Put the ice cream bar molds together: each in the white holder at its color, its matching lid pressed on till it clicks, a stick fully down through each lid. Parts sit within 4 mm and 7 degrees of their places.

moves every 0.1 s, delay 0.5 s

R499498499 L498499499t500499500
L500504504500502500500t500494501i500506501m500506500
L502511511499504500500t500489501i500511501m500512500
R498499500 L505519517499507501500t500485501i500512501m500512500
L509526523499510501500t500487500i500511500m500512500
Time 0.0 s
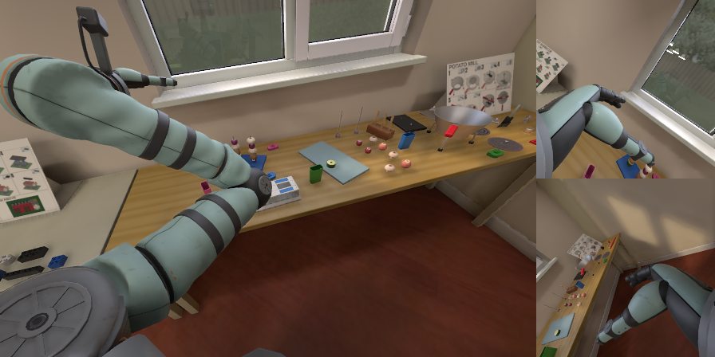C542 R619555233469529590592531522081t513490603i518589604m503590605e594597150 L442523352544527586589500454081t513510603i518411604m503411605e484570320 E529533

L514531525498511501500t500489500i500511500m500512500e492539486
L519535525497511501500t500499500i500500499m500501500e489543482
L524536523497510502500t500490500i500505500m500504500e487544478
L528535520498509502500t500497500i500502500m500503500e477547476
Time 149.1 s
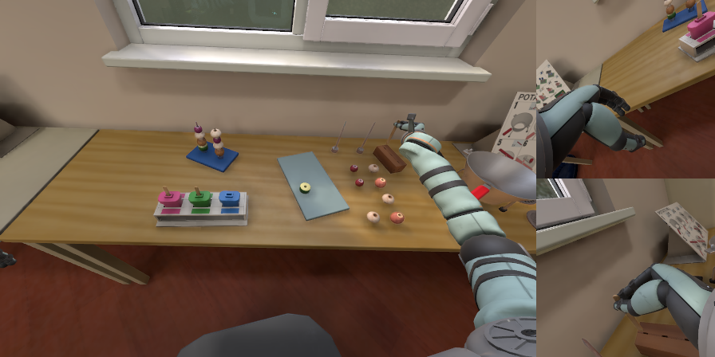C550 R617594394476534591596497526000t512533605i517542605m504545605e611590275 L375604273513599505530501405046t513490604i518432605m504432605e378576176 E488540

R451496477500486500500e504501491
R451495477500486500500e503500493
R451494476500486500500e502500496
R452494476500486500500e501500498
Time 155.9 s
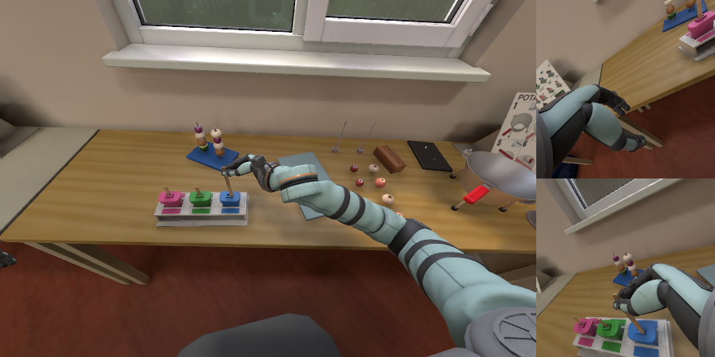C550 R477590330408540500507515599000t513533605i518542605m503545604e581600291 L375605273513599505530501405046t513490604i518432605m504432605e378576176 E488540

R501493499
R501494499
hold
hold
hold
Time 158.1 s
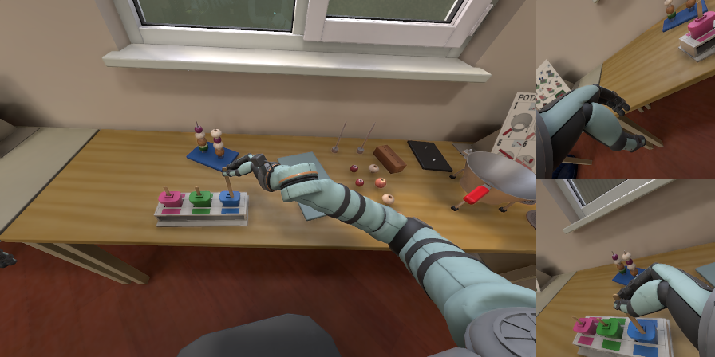C550 R477590330408540499507517598000t512533604i518542605m503545604e582599291 L375605273513599505530501405046t513490604i518432605m504432605e379576176 E488540

R501499499501500502500
hold
hold
R501500499501500500500
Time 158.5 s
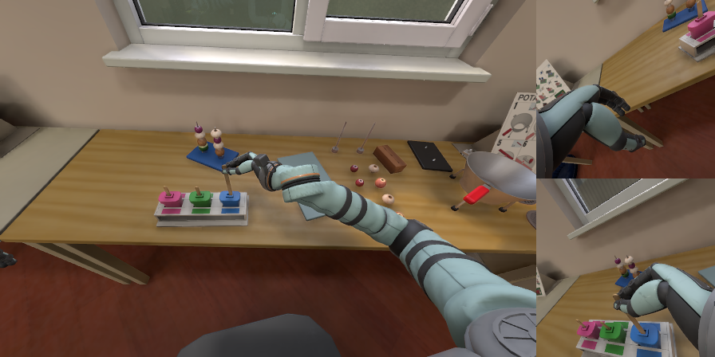C550 R477588331406535501506512599000t512533604i518542605m503545604e582602288 L375605273513599505530501405046t513490604i518432605m504432605e379576176 E488540

R501502499
R501504499501501500500
R501505499
R501505499
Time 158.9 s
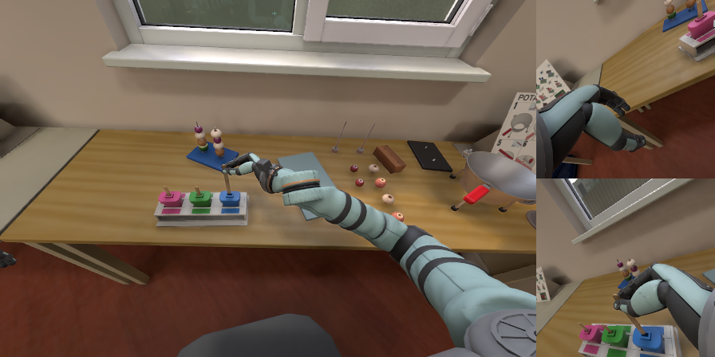C550 R477588331405532502505510599000t512533604i518542605m503545604e582602288 L375605273513599505530501405046t513490604i518432605m504432605e379576176 E488540

R501503499
R501501500
R501500500i499496498
hold
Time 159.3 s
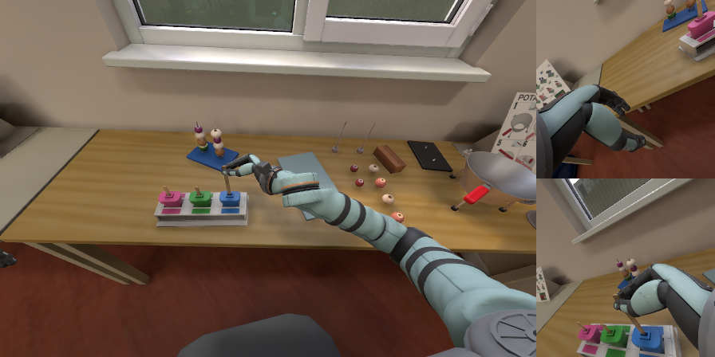C550 R477590331405532503506509599000t512533604i518542605m503545604e582604287 L375605273513599505530501405046t513490604i518432605m504432605e378576176 E488540

R501499499
R501499499t502514495i500496498m501496498
R501501499i500496498
R501505499i500496498
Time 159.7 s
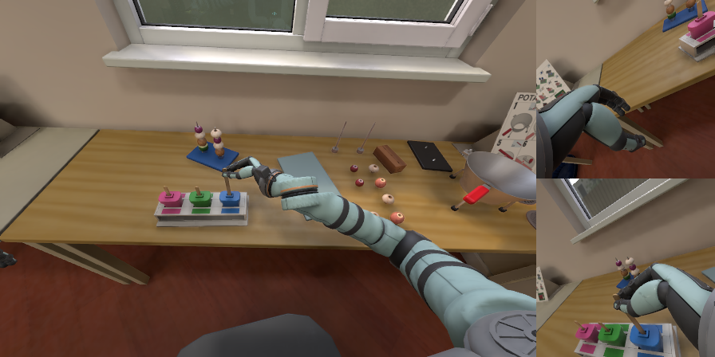C550 R477591331405532503506508599000t512533604i518542605m503545604e582605285 L375605273513599505530501405046t513490604i518432605m504432605e378576176 E488540

R501510499i499496497
R501514499e503504494
R501518499501500500500e503505493
R501519500
R501520500
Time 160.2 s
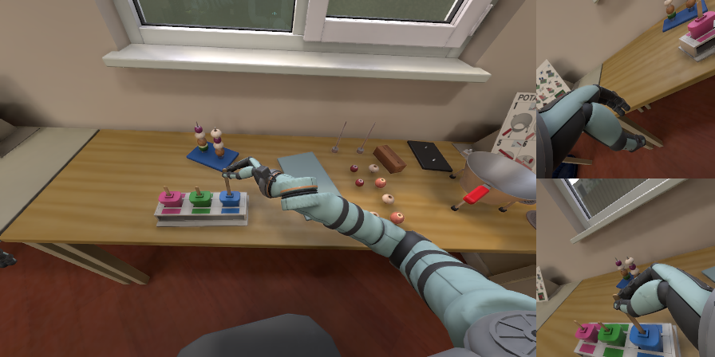C550 R477592331405532503506508599000t513533604i518542605m504544604e582605285 L375605273513599505530501405046t513490604i518432605m504432605e379576176 E488540

R501520499
R501518499
R501515499
R501511499
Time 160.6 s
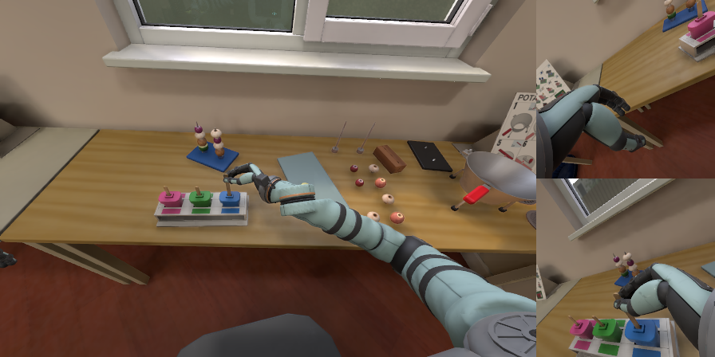C550 R477599331405532503506508600000t513534604i517544605m504545604e583607282 L375605273513599505530501405046t513490604i518432605m504432605e378576176 E488540

R501507499
R501503500
Rt499511495
hold
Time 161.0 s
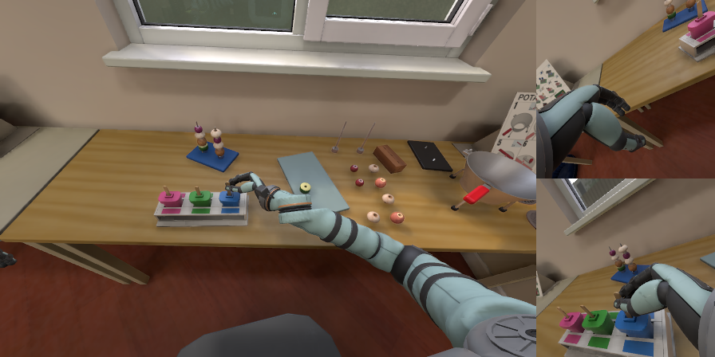C550 R477607331405532503506508600000t513535604i517545605m504545604e583610278 L375604273513599505530501405046t513490604i518432605m504432605e378576176 E488540

hold
R501496499t499506498i500496499m500498499
R501492499t500500501i500501500m500500501
R500492500t500499500m500501500
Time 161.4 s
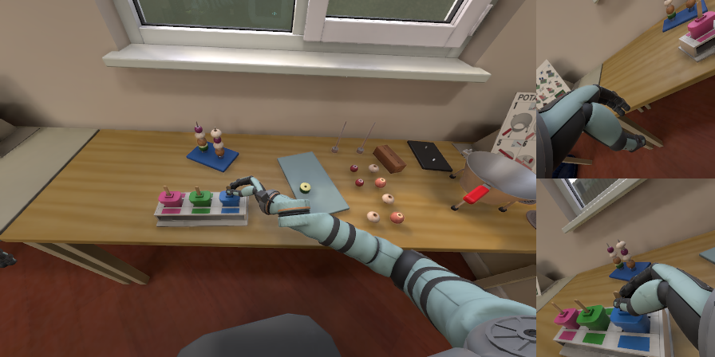C550 R477610331405532503506508600000t515535604i517545605m504545604e583611277 L375604273513599505530501405046t513490604i518432605m504432605e378576176 E488540

R501494499t501499500i500502500m500502500
R501496499t500498499i500502499m500502499
R501497499t500497500i500503500m500503500
Rt499492500i500507500m500507500
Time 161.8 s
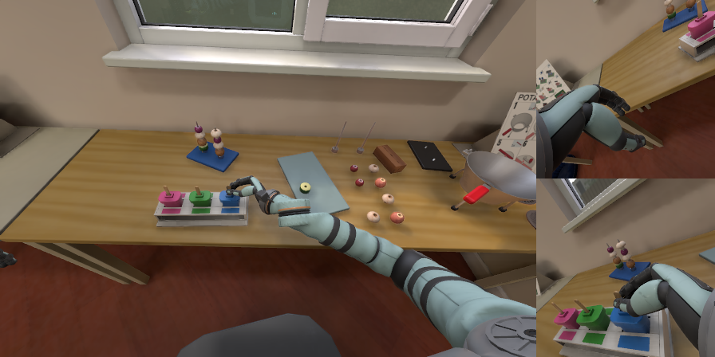C550 R477610331406533503506508599000t514534604i517545605m504545604e583611277 L375605273513599505530501405046t513490604i518432605m504432605e378575176 E488540

hold
Ri501505500m500505501
Rt499497500
Rt499503500i501498500m500499500
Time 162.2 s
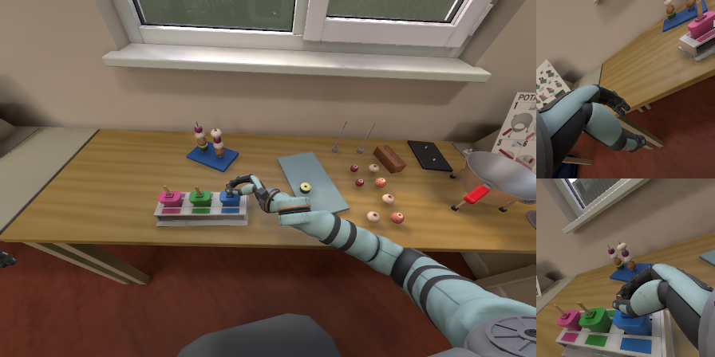C550 R477608331405532503506508600003t514532604i517548605m504547604e583610277 L375604273513599505530501405046t513490604i518432605m504432605e378575176 E488540

R502498500t499505500i500496500m500495500
R503498501
Rt500504500i500496500m500496500
Rt500504500i500496500m500495500
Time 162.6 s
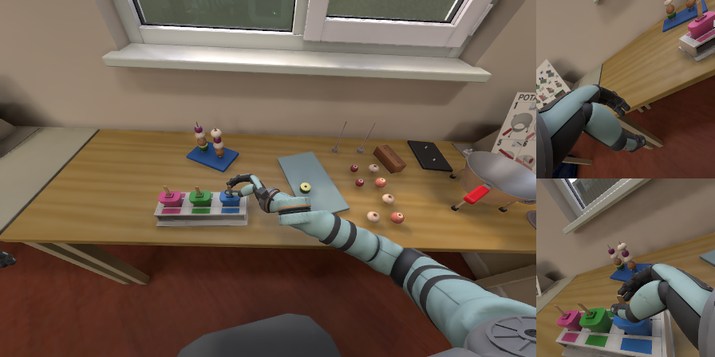C550 R477608331405532503506508600017t513525604i518554605m504554605e583610277 L375604273513599505530501405046t513490604i518432605m504432605e379575176 E488540

Ri500496500
Rt500504500i500495500m500495500
Rt500504500i500495500m500495500
Rt500503500i500495500m500498500
R501499498t500503499i500499499
